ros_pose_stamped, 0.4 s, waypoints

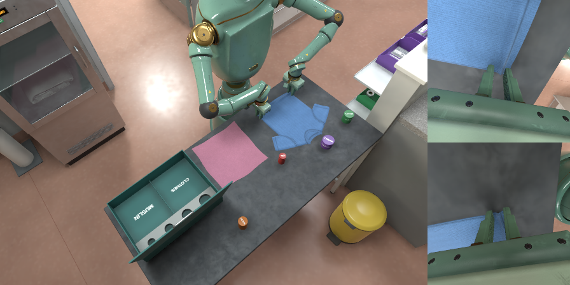R 312 -102 14, 0 0 -100, -100 -1 0, 18. L 312 138 14, 0 -1 -100, -100 0 0, 18. Base. Camera 981 -820 1398, -43 26 -86, 62 78 -8
right_pose: {position: {x: 0.3117, y: -0.1023, z: 0.0143}, orientation: {x: 0.710, y: -0.705, z: 0.003, w: 0.000}}
right_gripper: {position: 0.0183}
left_pose: {position: {x: 0.3125, y: 0.1378, z: 0.0142}, orientation: {x: 0.708, y: -0.706, z: 0.004, w: 0.002}}
left_gripper: {position: 0.0183}
base: {forward: 0.0000, left: 0.0000, turn_left: 0.000}

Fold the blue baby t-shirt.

right_pose: {position: {x: 0.3124, y: -0.1031, z: 0.0119}, orientation: {x: 0.710, y: -0.705, z: 0.002, w: 0.000}}
right_gripper: {position: 0.0124}
left_pose: {position: {x: 0.3129, y: 0.1377, z: 0.0109}, orientation: {x: 0.708, y: -0.706, z: 0.004, w: 0.001}}
left_gripper: {position: 0.0124}
base: {forward: 0.0002, left: 0.0002, turn_left: 0.000}
